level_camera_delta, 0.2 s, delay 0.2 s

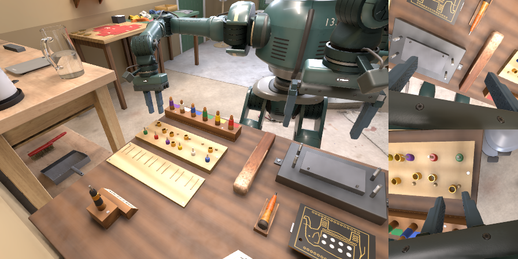R -152 384 616, 7 97 -23, -93 14 33, 28. L 236 255 327, 0 100 0, -93 0 37, 110. Base. Camera 455, -3 61 79, 100 5 0

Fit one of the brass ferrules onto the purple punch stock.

R504512486526527505500 L500500500
